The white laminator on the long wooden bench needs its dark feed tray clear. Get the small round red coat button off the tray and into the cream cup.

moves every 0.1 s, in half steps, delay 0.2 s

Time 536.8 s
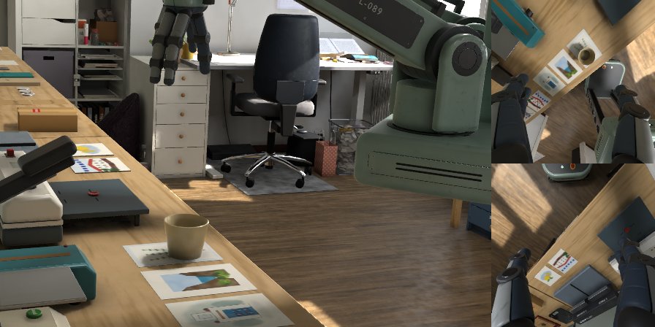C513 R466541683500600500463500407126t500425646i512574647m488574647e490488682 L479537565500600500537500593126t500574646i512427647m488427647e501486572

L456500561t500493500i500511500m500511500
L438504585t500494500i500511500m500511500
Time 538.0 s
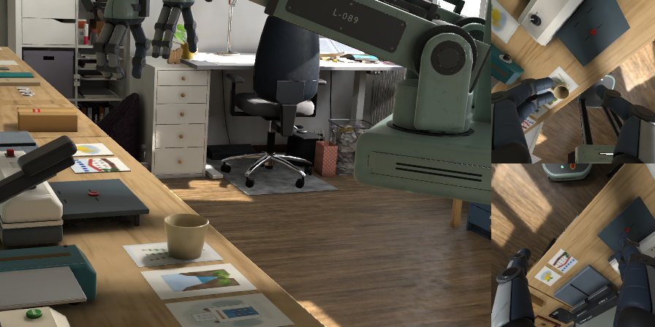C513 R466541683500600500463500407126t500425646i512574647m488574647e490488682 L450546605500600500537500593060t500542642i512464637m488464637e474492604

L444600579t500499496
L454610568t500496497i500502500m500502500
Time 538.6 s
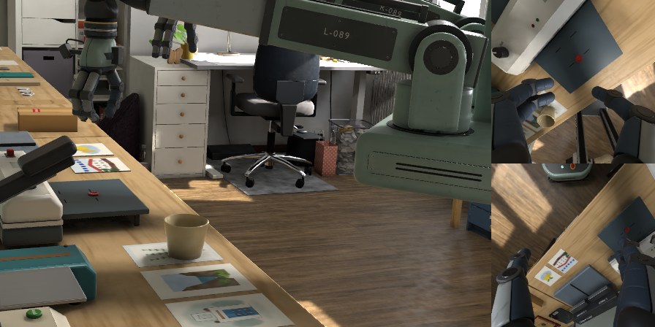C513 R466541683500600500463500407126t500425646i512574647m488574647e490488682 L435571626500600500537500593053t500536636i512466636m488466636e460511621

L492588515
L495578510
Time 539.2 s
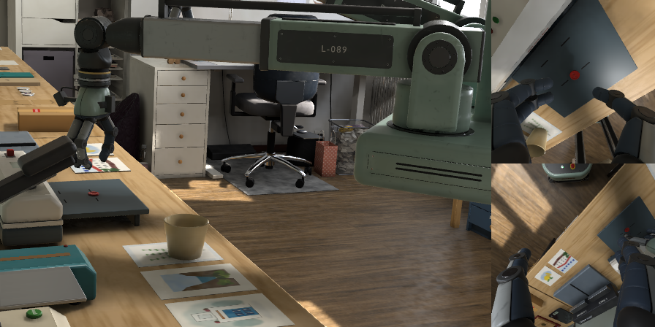C513 R466541683500600500463500407126t500425646i512574647m488574647e490488682 L432593630500600500537500593055t500536635i512464636m488464636e457530625

L500518500
L500510500
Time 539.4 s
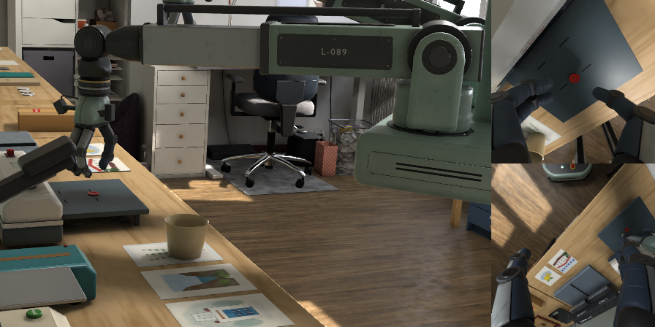C513 R466541683500600500463500407126t500425646i512574647m488574647e490488682 L432596630500600500537500593055t500536635i512464636m488464636e457534625

hold
hold
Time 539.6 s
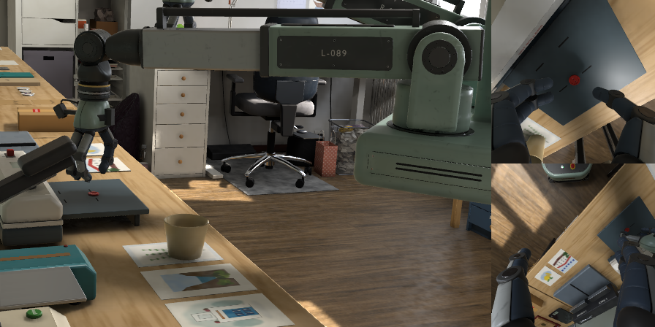C513 R466541683500600500463500407126t500425646i512574647m488574647e490488682 L432598630500600500537500593055t500536635i512464636m488464636e457535625

hold
hold
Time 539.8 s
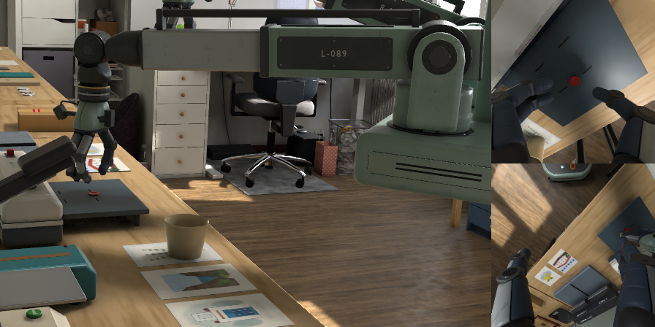C513 R466541683500600500463500407126t500425646i512574647m488574647e490488682 L432599630500600500537500593055t500536635i512464636m488464636e457536625

hold
L502496499
hold
L502496501
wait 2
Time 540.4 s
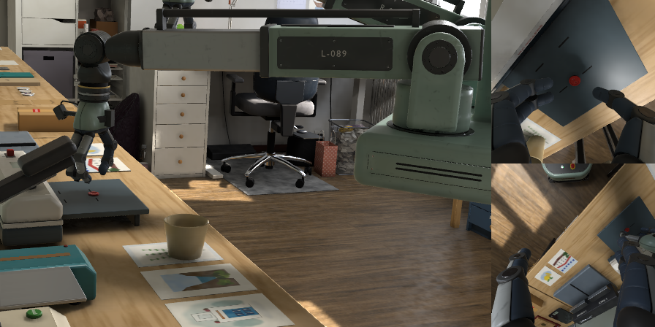C513 R466541683500600500463500407126t500425646i512574647m488574647e490488682 L432599630500600500537500593055t500536635i512464636m488464636e457536625

L502504501t500488495i500512495m500512495
L502512501
L503524503i500510496m500510496
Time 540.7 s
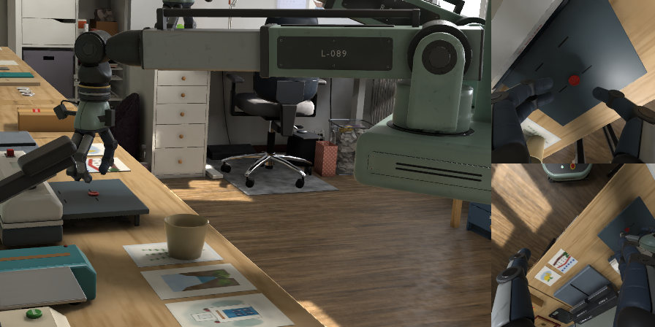C513 R466541683500600500463500407126t500425646i512574647m488574647e490488682 L432599630500600500537500593055t500536635i512464636m488464636e457536625

L503532503
L503534503
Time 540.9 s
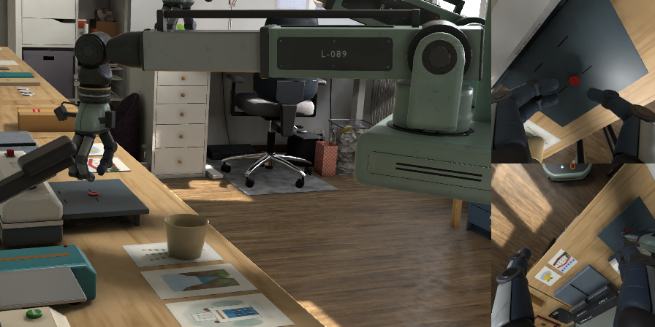C513 R466541683500600500463500407126t500425646i512574647m488574647e490488682 L433600630500600500537500593035t500526631i512474631m488474631e457536625

L502532501t500499500i500501500m500501500
L501526502i500501500m500501500
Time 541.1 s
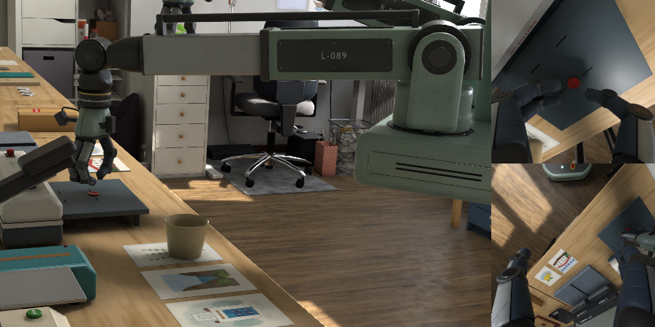C513 R466541683500600500463500407126t500425646i512574647m488574647e490488682 L433602630500600500537500593031t500525630i512476631m488476631e457538625

L500520500
L500514500
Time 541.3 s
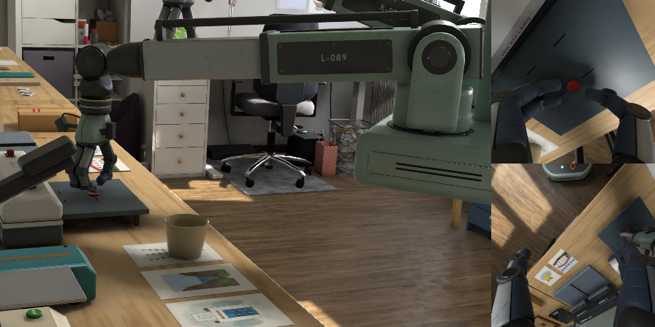C513 R466541683500600500463500407126t500425646i512574647m488574647e490488682 L433605631500600500537500593030t500524630i512477631m488477631e457541626

L502510499
hold
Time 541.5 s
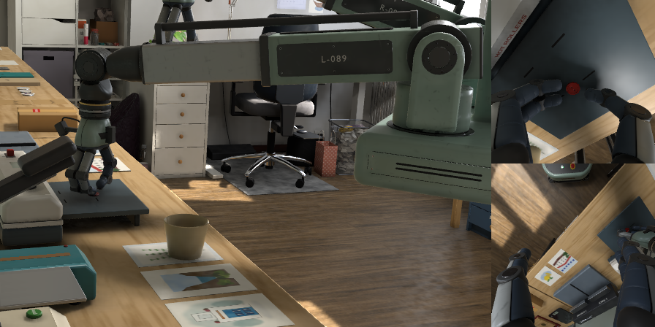C513 R466541683500600500463500407126t500425646i512574647m488574647e490488682 L433607631500600500537500593029t500524630i512477631m488477631e457543626

hold
hold
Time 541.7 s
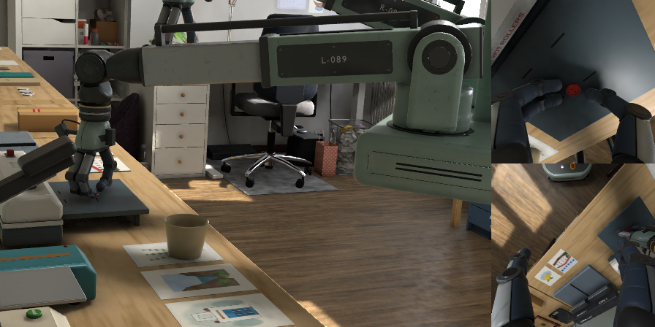C513 R466541683500600500463500407126t500425646i512574647m488574647e490488682 L433608631500600500537500593029t500524630i512477631m488477631e457544626

hold
Lt500496500i500505500m500505500
hold
Lt500496500i500505500m500505500
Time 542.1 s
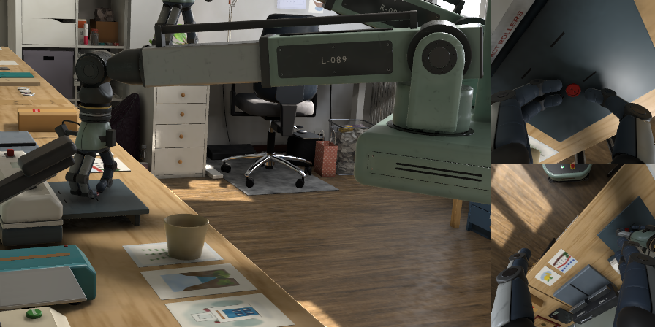C513 R466541683500600500463500407126t500425646i512574647m488574647e490488682 L433608630500600500537500593029t500524630i512477631m488477631e457544625

Lt500497500i500505500m500505500
Lt500497500i500505500m500505500
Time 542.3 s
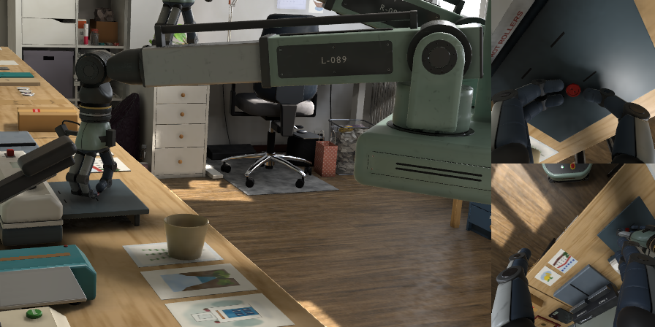C513 R466541683500600500463500407126t500425646i512574647m488574647e490488682 L433608630500600500537500593025t500522630i512480631m488480631e457544625

Lt500497500i500505500m500505500
Lt500496500i500505500m500505500
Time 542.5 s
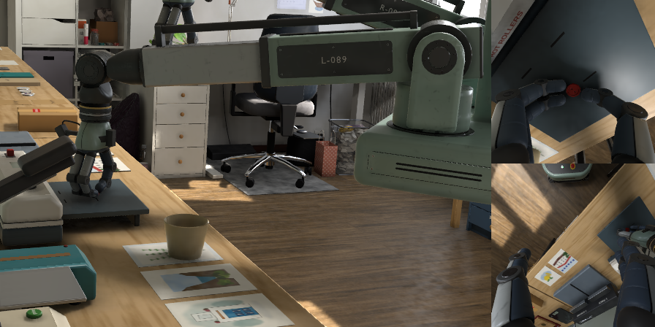C513 R466541683500600500463500407126t500425646i512574647m488574647e490488682 L433608630500600500537500593020t500520630i512482631m488482631e457544625

Lt500496500i500505500m500505500
Lt500500499i500501499m500501499
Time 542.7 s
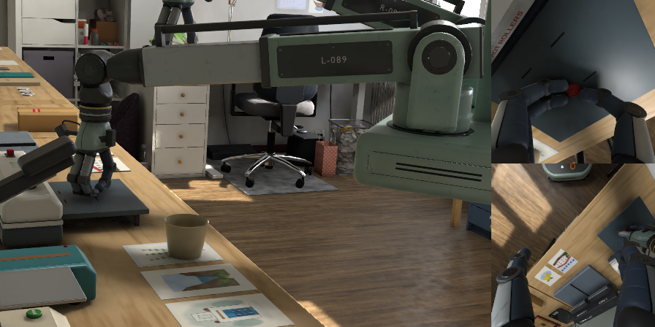C513 R466541683500600500463500407126t500425646i512574647m488574647e490488682 L433608630500600500537500593014t500518630i512486631m488486631e457544625

Lt500498498i500502498m500502498
Lt500497497i500503497m500503497
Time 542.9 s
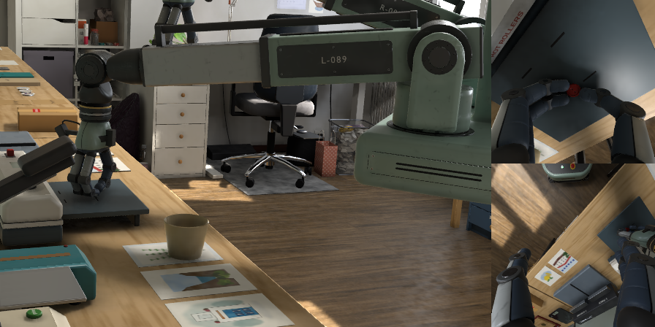C513 R466541683500600500463500407126t500425646i512574647m488574647e490488682 L433608630500600500537500593013t500517631i512487632m488487632e457544625

Lm500502499
L500494500t500496498i500504499m500503499
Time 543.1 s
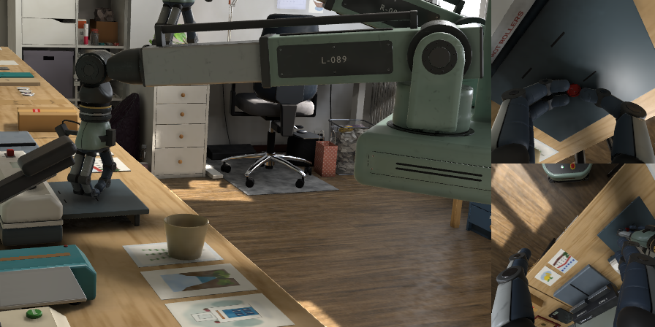C513 R466541683500600500463500407126t500425646i512574647m488574647e490488682 L433608630500600500537500593013t500518630i512487631m488488631e457544625

L500486500
L500478500
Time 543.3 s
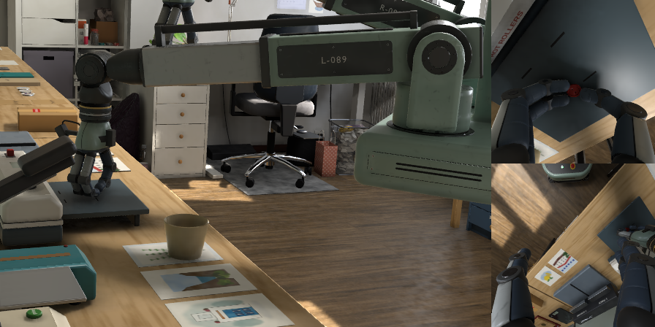C513 R466541683500600500463500407126t500425646i512574647m488574647e490488682 L433608630500600500537500593013t500518630i512487631m488488630e457544625

L501472502
L501466502
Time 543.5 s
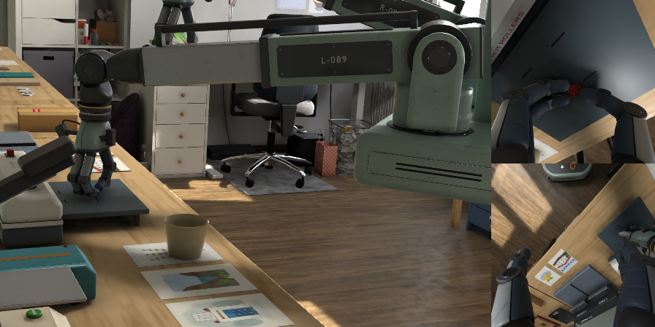C513 R466541683500600500463500407126t500425646i512574647m488574647e490488682 L433608630500600500537500593013t500518630i512487631m488488631e457543625

L501458502
L500456500
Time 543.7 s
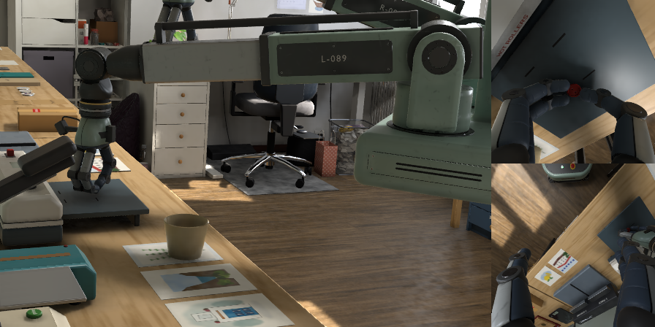C513 R466541683500600500463500407126t500425646i512574647m488574647e490488682 L433606630500600500537500593013t500518630i512487631m488488631e457542625

L502458499
L502468499
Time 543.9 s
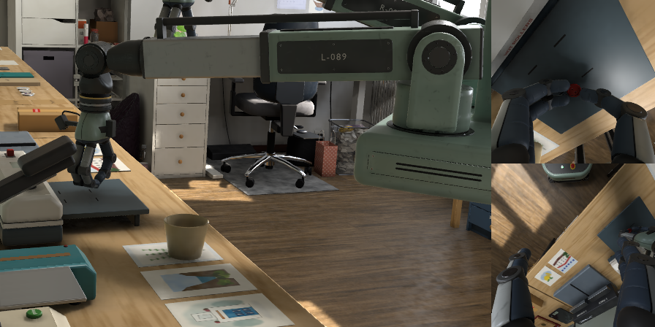C513 R466541683500600500463500407126t500425646i512574647m488574647e490488682 L433603631500600500537500593013t500518630i512487631m488488631e457539626

L502478499
L500490500
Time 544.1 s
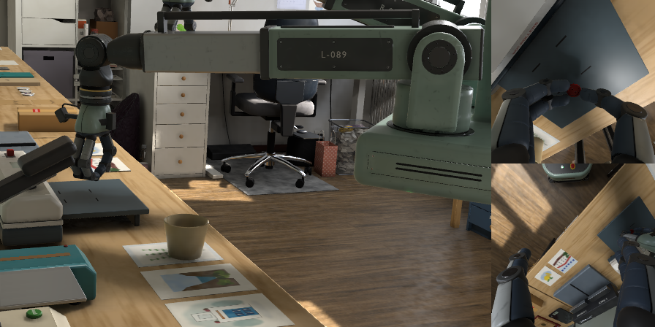C513 R466541683500600500463500407126t500425646i512574647m488574647e490488682 L433600631500600500537500593013t500518630i512487631m488488631e457537626

hold
hold
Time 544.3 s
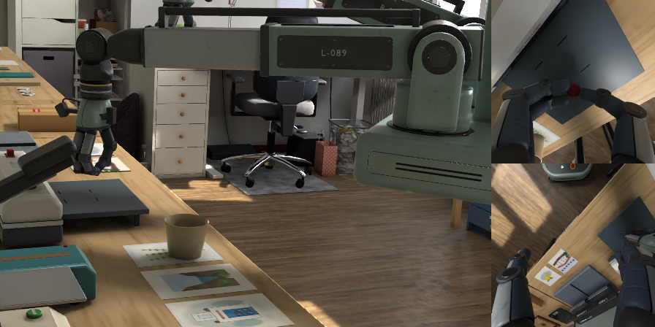C513 R466541683500600500463500407126t500425646i512574647m488574647e490488682 L433598631500600500537500593013t500518630i512487631m488488631e458535625

hold
L507496494
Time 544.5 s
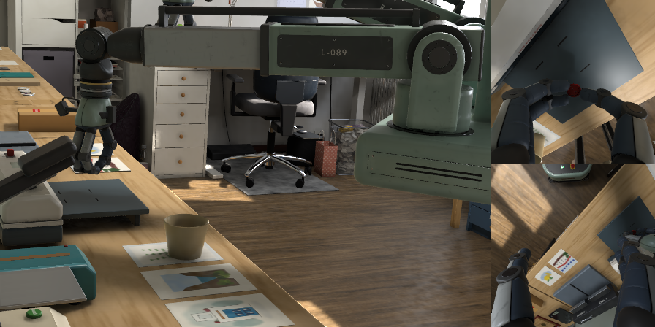C513 R466541683500600500463500407126t500425646i512574647m488574647e490488682 L433597630500600500537500593013t500518630i512487631m488488631e458534625

L516492485
L532486467
L550484450499500498500
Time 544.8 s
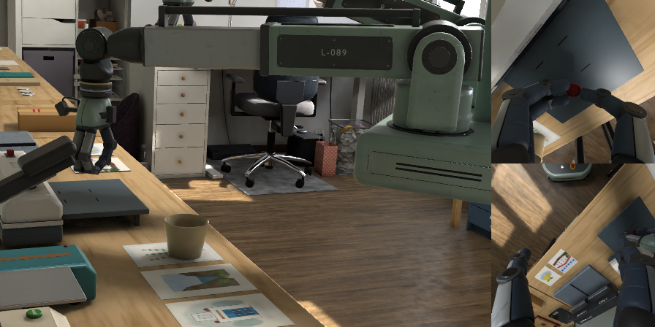C513 R466541683500600500463500407126t500425646i512574647m488574647e490488682 L433597630500600500537500593013t500518630i512487631m488488631e458534625

L569484429
L581484415
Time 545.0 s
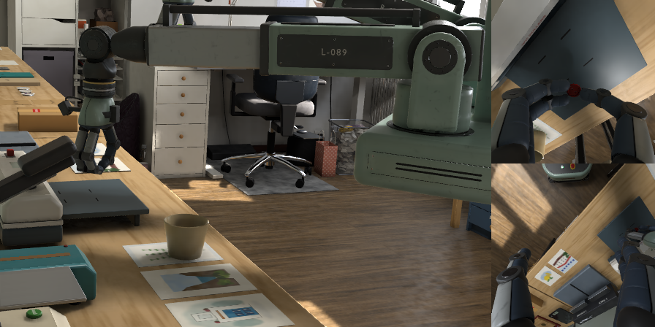C513 R466541683500600500463500407126t500425646i512574647m488574647e490488682 L436596627500600500537500593013t500518630i512487631m488488631e460534624

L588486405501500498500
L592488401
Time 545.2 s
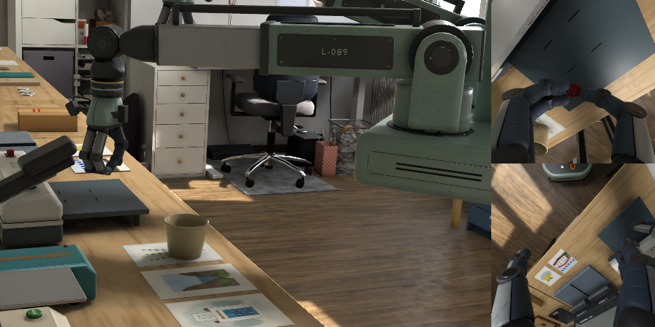C513 R466541683500600500463500407126t500425646i512574647m488574647e490488682 L440595623500600500537500593013t500518630i512487631m488488631e464533619

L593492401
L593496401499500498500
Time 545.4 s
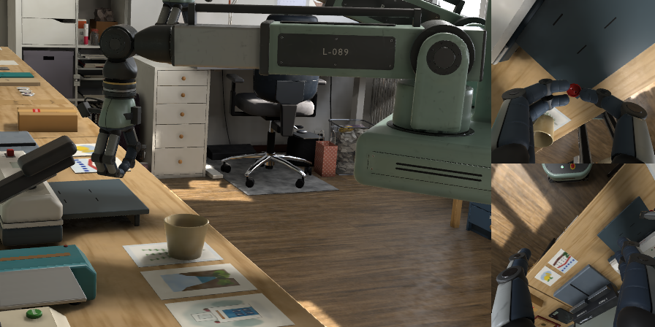C513 R466541683500600500463500407126t500425646i512574647m488574647e490488682 L448594614501600500537499593013t500518630i512488631m488488631e471532613

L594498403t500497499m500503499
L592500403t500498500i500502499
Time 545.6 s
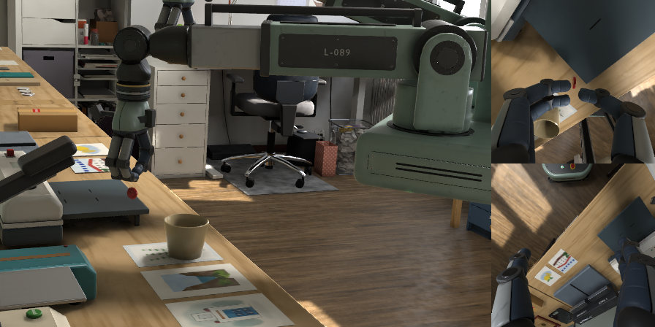C513 R466541683500600500463500407126t500425646i512574647m488574647e490488682 L456593606501600501537499593008t500515628i512490630m488489630e478531606

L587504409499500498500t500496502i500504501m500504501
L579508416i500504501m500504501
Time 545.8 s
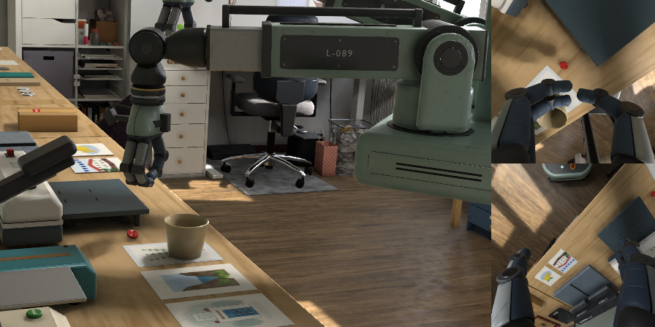C513 R466541683500600500463500407126t500425646i512574647m488574647e490488682 L462593600501600501537499593006t500514628i512491630m488490630e486531599

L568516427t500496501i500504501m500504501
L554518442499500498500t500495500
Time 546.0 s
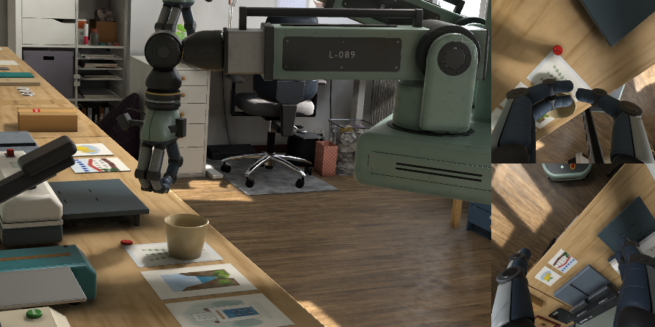C513 R466541683500600500463500407126t500425646i512574647m488574647e490488682 L469594592501600501537499593003t500512629i512492630m488492630e493531593

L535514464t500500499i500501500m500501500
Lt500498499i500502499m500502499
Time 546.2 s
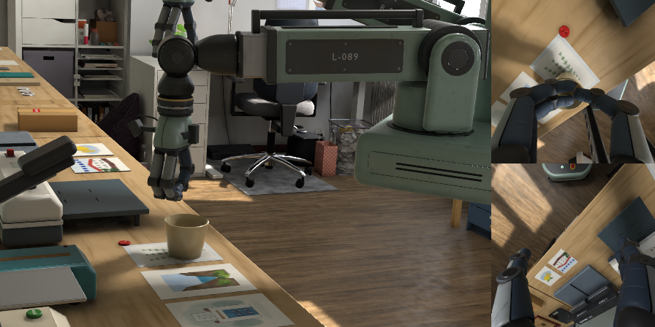C513 R466541683500600500463500407126t500425646i512574647m488574647e490488682 L475595585502600501537498593000t500510630i512495631m488494631e499532588

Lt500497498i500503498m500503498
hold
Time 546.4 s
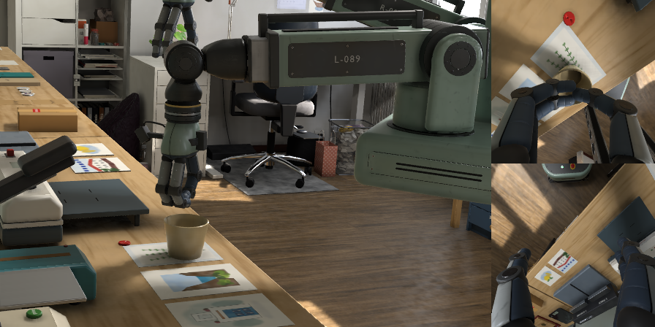C513 R466541683500600500463500407126t500425646i512574647m488574647e490488682 L479596581502600501537498593000t500508629i512496631m488495631e502533585

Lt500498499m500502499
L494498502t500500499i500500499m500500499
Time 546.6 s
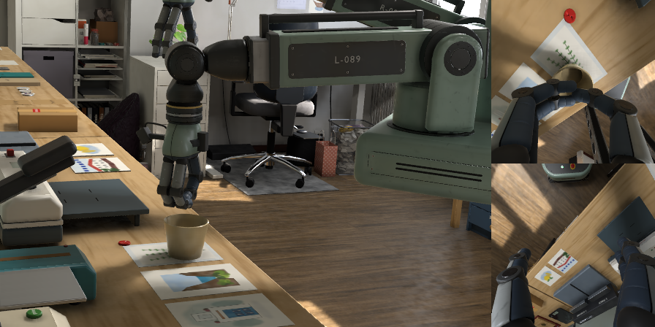C513 R466541683500600500463500407126t500425646i512574647m488574647e490488682 L479597581502600501537498593000t500506628i512497630m488497630e503534585

L485498505t500507501i500492501m500492501
L464496511t500514501i500486501m500486501
L439494518501500502500t500516502i500482501m500484501
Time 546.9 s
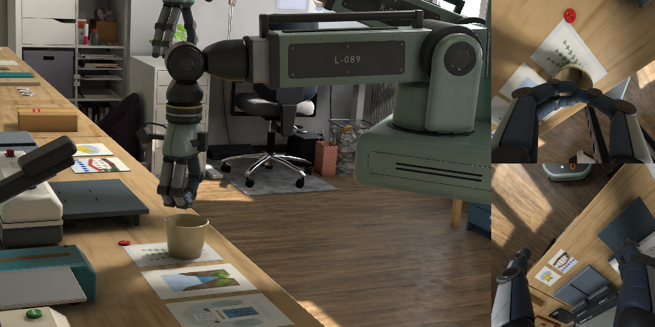C513 R466541683500600500463500407126t500425646i512574647m488574647e490488682 L479597581503600501537498593000t500507628i512497630m488497630e502534585

L418494525m500487500
L404496527m500492500
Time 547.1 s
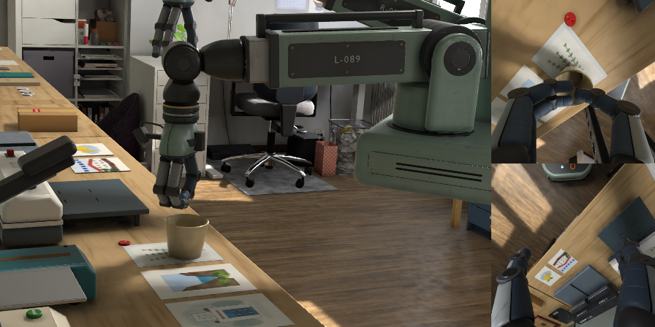C513 R466541683500600500463500407126t500425646i512574647m488574647e490488682 L478597581503600501537498593000t500510629i512493630m488493630e500534585

L404504527499500502500
L416518525
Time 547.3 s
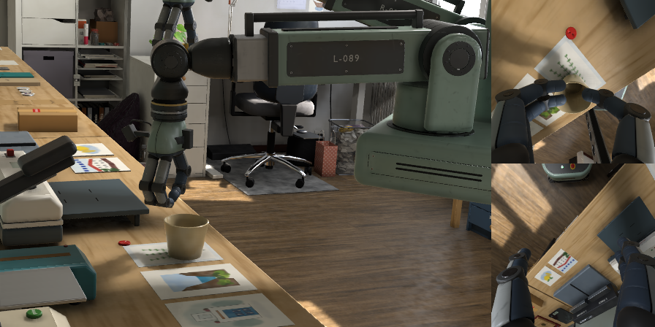C513 R466541683500600500463500407126t500425646i512574647m488574647e490488682 L471596583502600501537498593024t500522630i512480631m488481631e495533586

L441536518t500500499
L467548510
